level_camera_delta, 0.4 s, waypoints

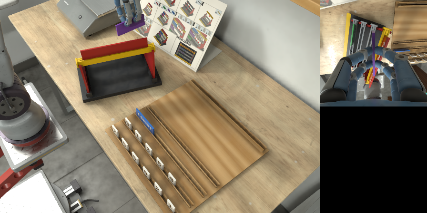R -106 603 827, 6 100 -7, 57 -9 -82, 0, tips 18 -8 146, 18 9 146, -18 8 147, -18 -8 146. Base. Camera 900, 0 80 60, 100 0 0

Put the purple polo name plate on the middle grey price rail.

R481584544502530497499t500515492i500479489m500476487r500522488 B500500500
